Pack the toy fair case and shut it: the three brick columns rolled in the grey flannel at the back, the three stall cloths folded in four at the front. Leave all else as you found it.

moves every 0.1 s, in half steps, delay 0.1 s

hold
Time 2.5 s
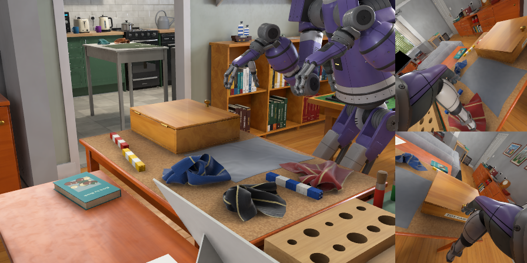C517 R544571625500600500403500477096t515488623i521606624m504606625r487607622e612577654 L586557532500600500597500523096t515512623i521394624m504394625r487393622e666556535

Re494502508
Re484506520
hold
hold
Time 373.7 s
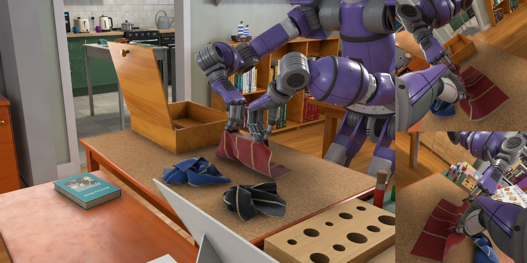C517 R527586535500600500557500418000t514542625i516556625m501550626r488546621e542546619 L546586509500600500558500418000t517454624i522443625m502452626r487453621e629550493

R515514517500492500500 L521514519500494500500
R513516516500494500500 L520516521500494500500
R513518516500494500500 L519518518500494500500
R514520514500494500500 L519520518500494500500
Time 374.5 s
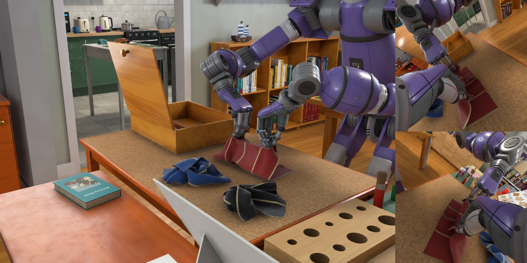C517 R533593541500600500565500424000t514541625i516556626m501550626r488546621e544550624 L554593516500600500564500423000t517454624i522443625m502452626r487453621e639557494

R511524512 L518524517500494500500
R511522512500496500500 L516524516500496500500
R513524513 L516524516500496500500
R513524513500498500500 L514524514500496500500
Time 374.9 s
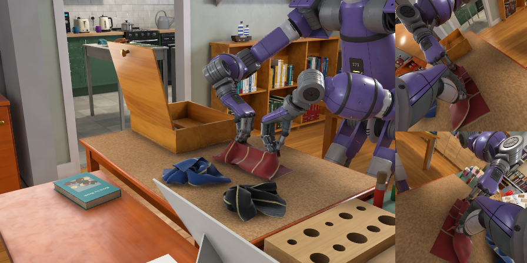C517 R535598544500600500567500426000t514541625i516556626m501550626r488546621e546552627 L557598520499600500567500426000t517454624i522443625m502452626r487453621e644560495

R513524513500498500500 L517526514
R511524512500498500500 L516524513500498500500
R509520511500498500500 L512520511500498500500
R507514507 L509514508
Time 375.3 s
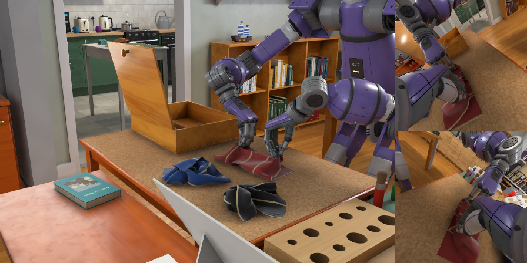C517 R538603547500600500568500427000t514541625i516556626m501550626r488546621e547554629 L561603522500600500568500427000t517454624i522443625m502452626r487453621e648562497

R504508505 L505508503500498500500
L502502501
hold
hold
R498502499 L500504500502500501500
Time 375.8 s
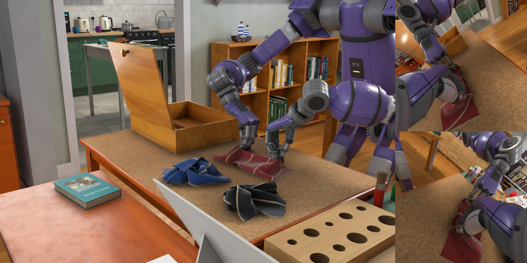C517 R539604547500600500569500427000t514541625i516556626m501550626r488546621e548555630 L561604523499600500569500427000t517454624i522443625m502452626r487453621e648563497

R498506499498500499500 L501506498
R498512499498500496500 L499512497503500502500
R497514498496500495500 L498514496503500502500
R497516498496500495500 L498516499505500503500
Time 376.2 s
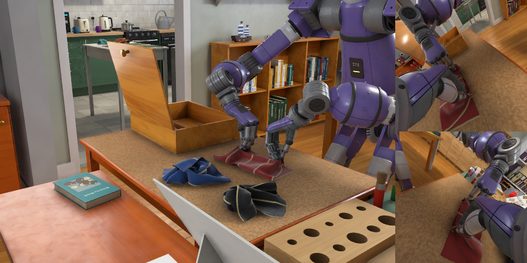C517 R538605547502600499569498427000t514541625i516556626m502550626r488546621e548556629 L561605523498600502569502427000t517454624i522443625m502452626r487453621e649563497

R497516498495498497500 L498516499505500503500
R498516499495500497500 L499516497504500505500
R499514497496500495500 L499514497504500505500
R499512497498500496500 L499512497503500502500
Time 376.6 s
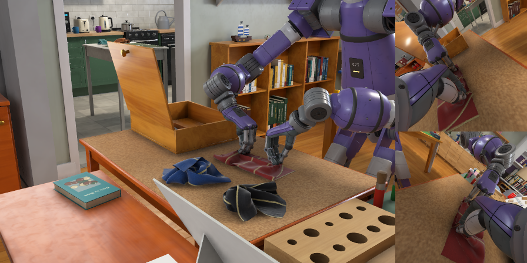C517 R538609546505600495569493428000t514541625i516556626m502549626r488546621e549557628 L560609522495600505568507427000t517454624i522443625m502453626r487453621e650564499

R497508498498500499500 L498510499503500502500
R497506501
hold
hold
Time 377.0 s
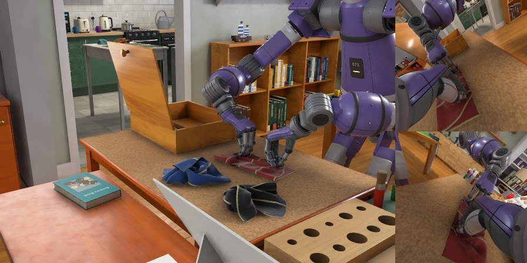C517 R538610546506600494569492428000t514541625i516556626m502549626r488546621e550557628 L560610522494600507568509427000t517454624i522443625m502453625r487453621e650565499

R500500500
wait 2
R502502501498500499500 L502502501
R504504505497500498500e499498509 L505504503
R504506508 L507506504502498501500
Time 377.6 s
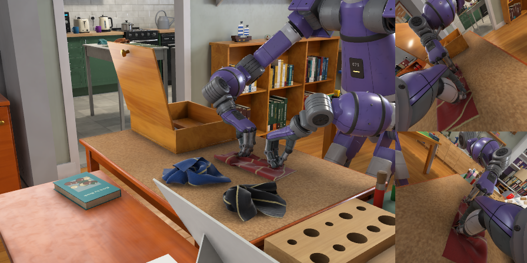C517 R538610546506600493569491428000t514541625i516556626m502549626r488546621e550557629 L561611523494600507568509427000t517454624i522443625m502453625r487453621e651565499

R506506506498500499500 L507504504
R505506503499500497500
hold
L500502500
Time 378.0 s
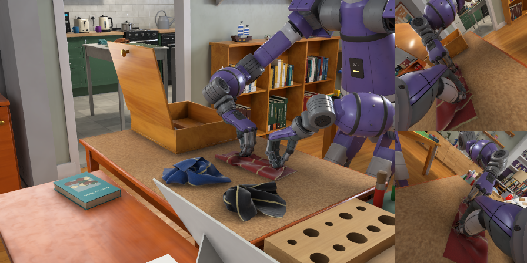C517 R539611547507599492569489428000t514541625i516556626m502549626r488546621e550557630 L561611523493600507569510428000t517454624i522443625m502453625r487453621e652565499

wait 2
R501506503t504530485i503482492m503490494r500502500 Lt502475487i498514494m502507496r500499500
R499506504t503515493i503491496m502499498r499508501 L504502498t500490494i498505497m502499498r499491501
R497506508t501493498i504506499m501512499r499517502 L505502496t499511500i499493500m500485501r499479502
R496506509t501482500i503513500m502519500r498521501 L506502494t498522501i500488501m501479500r500480501
R494504508t500479500i503515500m502517499r500516500 L506500494t498525502i500488501m501479501r501487500
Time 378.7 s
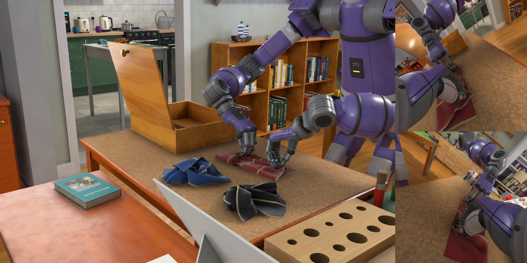C517 R538611548507599492569489428000t515541623i519558625m503555625r487557623e550557630 L562611523493600507569510428000t517457623i521440625m503446625r486440623e653565499

R496502507t500479502i502511501m502513500r501509499 L506500494t498523501m502486500r501493499
R496504507t500482501i501503500m501505500r501504499 L506504494t499518500i500497500m501495500
R494504508t500486501 L506504494500502500500t500514500
R494506508t500488501m500499500 L506504494t500511501i500501500m500501500
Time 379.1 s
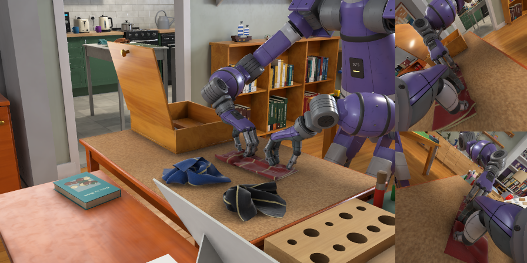C517 R538611549508599492569489428031t515524623i521571625m504571625r487570622e550557631 L563611522493599507569510428033t514477623i521429626m504429625r487430622e654565499

R494506508m499500500 L507504493t501501501i500502500r500503500
R494504508t500505500i500497499m500498499r500495500 L509504494t501488499i500506499m500503499r500505500
R493504510t501515498i499492498m500496499 L509504494t502478496i500511497m500505498
R496504509t502524494i499487497m500493498 L505504496502500501500t500501501i500498500m499500500r500498500
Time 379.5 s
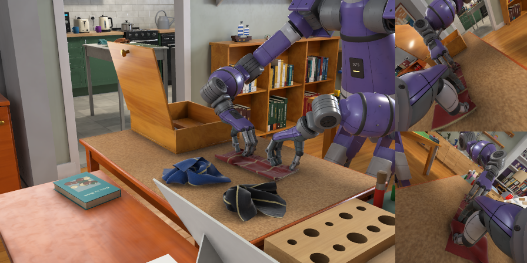C517 R537611550507599492569489428029t515525623i521569625m504570625r487568622e549557632 L565611521493600507568510428026t515473623i521433625m504431625r487433622e655565498

R497502508500500500500 L505502496t500501501i500501500m500501500r500500499
R497500505t501510497i500494499m500496499r500497500 L505500496t500499500i500504500m500503500r500505500
Rt500497502i500499500m500498500r500496500 Lt501497499i500506499
R499502502t499492504i500501501m500500501r500496500 L501502498t500510502i500494501m500497501r500496500
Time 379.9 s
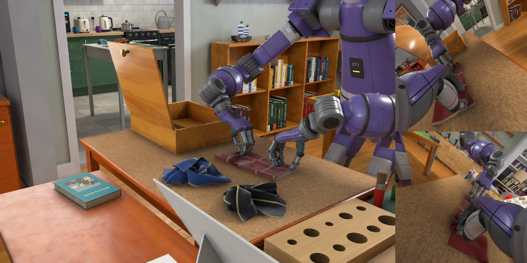C517 R536611552507599492569489428003t517544619i520560623m504563623r487564622e549557633 L566611520493599508568511428015t515466622i521438624m504434624r487435622e657565498

Rt499492503r500496500 Lt499514503
Rt499493502i500502501 Lt499515503
Rt499495502m500500501 Lt499514502
Rt500495502i500501501 Lt500513502
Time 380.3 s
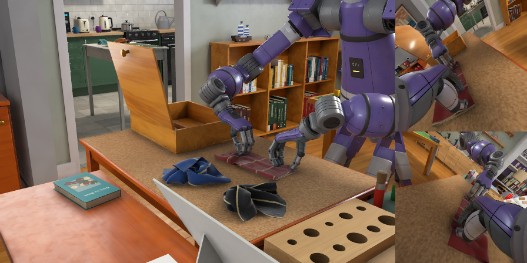C517 R536611552507599492568489428011t516537622i520561624m504564624r487560622e549557633 L566611520492599508568511428027t515472624i521430625m504430625r487430622e656565498

Rt500495502r500499500
Lt500512502
Rr500498500
R500500500
R499502502497500498500 Lt500510501
R496504502494500494500
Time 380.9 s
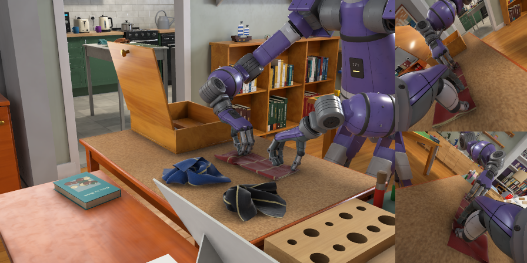C517 R536611552507599492569489428014t516534623i520563625m504564625r487558622e550557633 L565610521492599508568511428031t515476625i521430625m504430625r487430622e656564498

R495504504489500491500m500499500
R495504504487500487500t499496501
R495504504486500486500 Lt500510500
R495504504487500487500
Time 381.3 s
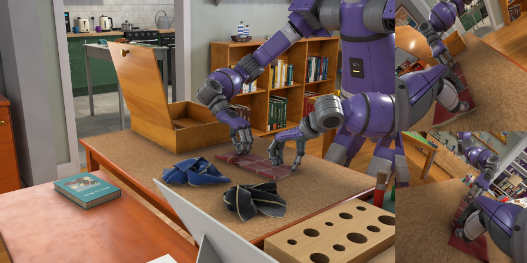C517 R536611552515598485567479429013t516535623i520562625m504564625r487558622e551558633 L565610520492599508568511428032t515477625i521430625m504430625r487430622e656564498

R497504505489500491500
R496504507493500493500 Lt501508501
R494504508 Lt501507501
R493504507
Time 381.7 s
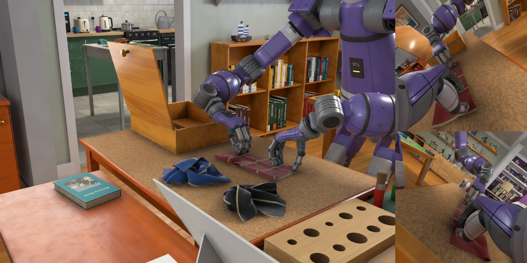C517 R535611553521595478566470431012t515536622i520562625m504564625r487558622e551558633 L565610520492599508568511428033t515478624i521430625m504430625r487430622e656564498

R492504509 Lt501506501
R492504509500500500500
R492502509
R493502510 Lt501506501
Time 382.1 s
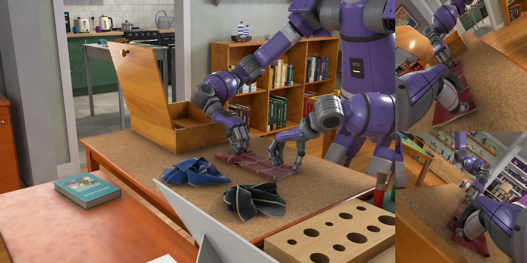C517 R534611555521595478566469431011t515537622i520562625m504563625r487558622e551558634 L565610520492599508568511428033t515478624i521430625m504430625r487430622e656564498

R493504507
R494504506 Lt501505501
hold
hold
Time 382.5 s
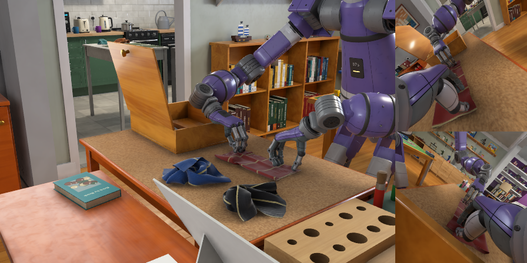C517 R533611556521595478566469431011t515536622i520562625m504563625r487558622e551558634 L565610520492599508568511428032t515477624i521430625m504430625r487430622e656564498

Lt501505501
hold
Lt501504501
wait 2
R500496500t500492502i501502500m500502500r500503500 L501502498
R500488500t500487502i501507500m500507500r500510500 L501494498
R498480499t500485501i500511500m500510500r500513500 L501482498
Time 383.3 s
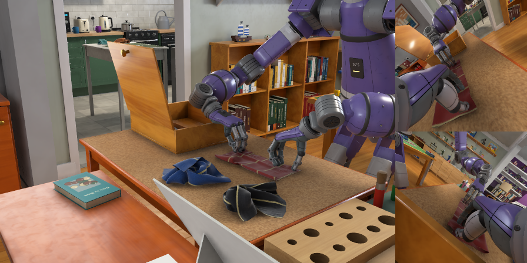C517 R533610556521595478566470431019t515530624i521564625m504565625r487561622e551558635 L566610520493599508568510428034t516479625i521430625m504430625r487430622e656564497

R501472496m500509500 L501472498t500501500
R502466489502500504500t500494500m500505500r500508500 L505464489498500499500t499497499
R507464483507500507500i500502500r500505500 L509460479497500498500t499496499
R507464476512500511500 L513458466497498498500
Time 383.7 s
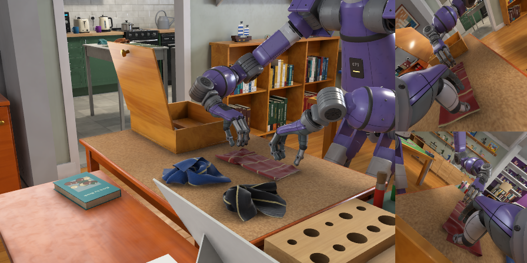C517 R533603554518596480566473430039t515520624i521573625m504574625r487573622e549556636 L567603518493600506568509428033t515478625i521430625m504430625r487430622e657562495

R507464471514500512500 L516456458496498495500
R507464468514500514500 L519454453496500495500t500499500
R508466469514500514500 L519454453494500494500
R509464468514500514500 L519456453494500494500
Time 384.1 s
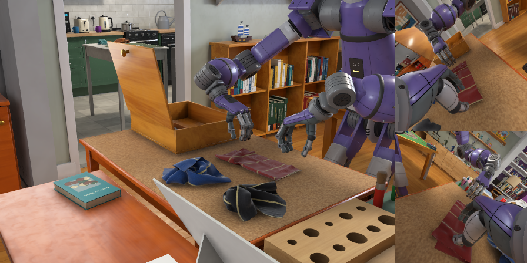C517 R534596549509599491568487428039t515519624i521574625m504574625r487575622e546553632 L571594508496600503569505428032t515477625i521430625m504430625r487430622e659556489

R508466469514500514500 L518456455496498495500
R506470473511500512500 L515462459496500495500
R505480482509500508500 L510474471498500496500
R502488489 L506486484
